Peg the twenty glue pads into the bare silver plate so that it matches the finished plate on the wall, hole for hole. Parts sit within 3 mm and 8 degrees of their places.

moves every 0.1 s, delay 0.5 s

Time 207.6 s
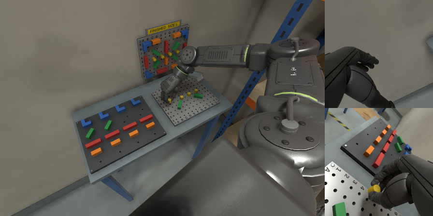C553 R512632364500600499413500450007t513530604i520550605m505549605r492536547l482535543e583560333 L396568280500600500562500421081t513510603i518411604m503410605r489410602l476412586e390519187 E462553

R501504500
Ri499494498
hold
hold
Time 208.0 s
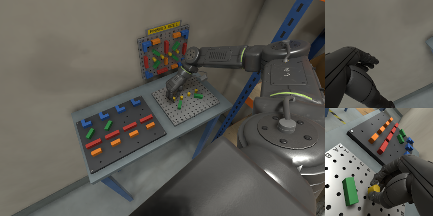C553 R517638370500600499413500450007t513530604i521550605m505549606r492536547l482535543e580562334 L396568279500600500562500421081t513510603i518411604m503410605r489410602l476412586e390519187 E462553

hold
hold
hold
R499499498
hold
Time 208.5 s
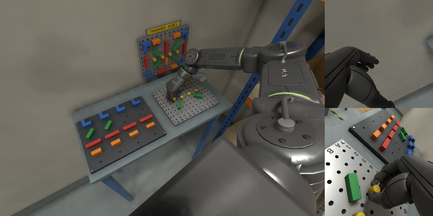C553 R517639371500600500413500450007t513529604i520550605m505548605r492536547l482535543e580563335 L396568279500600500562500421081t513510603i518411604m503410605r489410602l476412586e390519187 E462553

hold
R500499499
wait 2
R501499500500500501500
R502499501499500503500
R503500501499500504500
hold
R501502499
R500504499
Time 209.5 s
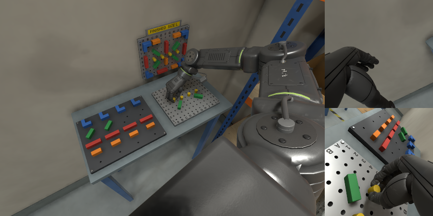C553 R517639370500600500413500450007t513529604i520550605m505548605r492536547l482535543e580563335 L396568279500600500562500421081t513510603i518411604m503410605r489410602l476412586e390519187 E462553

R500506499
R500507499
R500507499
R500505499
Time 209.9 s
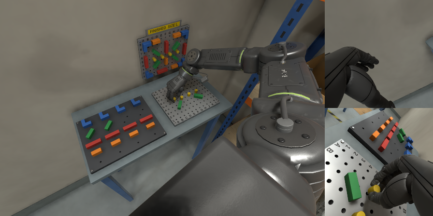C553 R517639371497600499413497450007t513529604i520550605m505548605r492536547l482535543e580563335 L396568279500600500562500421081t513510603i518411604m503410605r489410602l476412586e390519187 E462553

hold
hold
hold
Rt499508498i499496499m500496498
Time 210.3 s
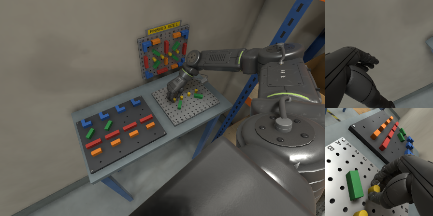C553 R518641371496600499413496450007t513529604i520550605m505548605r492536547l482535543e579564335 L396568279500600500562500421081t513510603i518411604m503410605r489410602l476412586e390519187 E462553

R501499499t500502500i500499500m500499500
Rt500499500i500501500m500501500
R501498499t500499500i500501500m500501500
R500495499t500498500i500502500m500502500
R500491499t500498500i500503500m500502500
R500486499t500494500i500507500m500508500r500500501l500500501
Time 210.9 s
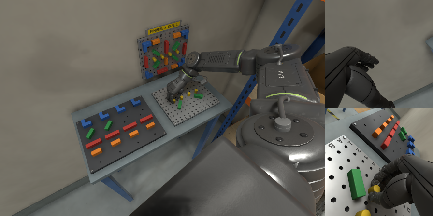C553 R517643371496600499413496450007t513529604i520550605m505548605r492536547l482535543e579565335 L396568279500600500562500421081t513510603i518411604m503410605r489410602l476412586e390519187 E462553

R500483498t500491500i500509500m500510500r500498503l500499503
R498483496500503500500i500506500r500498505l501498503
R496486494500507500500r500499503l501499504
R492488489500514499500r500500502
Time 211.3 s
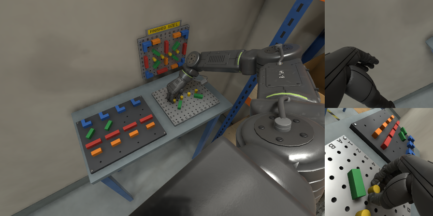C553 R518642371497600499413496450011t513527605i520552605m505550606r492536547l482535543e579565335 L396568279500600500562500421081t513510603i518411604m503410605r489410602l476412586e390519187 E462553

R489490485500520499500r500500502l500500502
R486491481500524500500
R485493479500525500500r500500502l500500501
R485495479500525500500r500500502l500500501
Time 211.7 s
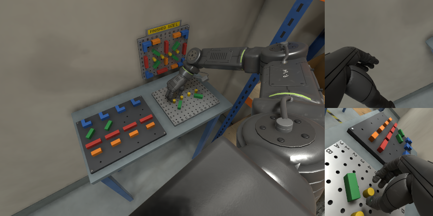C553 R517638371497600499413497451027t513520605i520560605m505559606r492534550l482534545e581563334 L396568279500600500562500421081t513510603i518411604m503410605r489410602l476412586e390519187 E462553

R485496479500525500500l500500501
R485497480500526500500l500500501
R485498480500526500500r500500501l500500501
R485498479499526500500
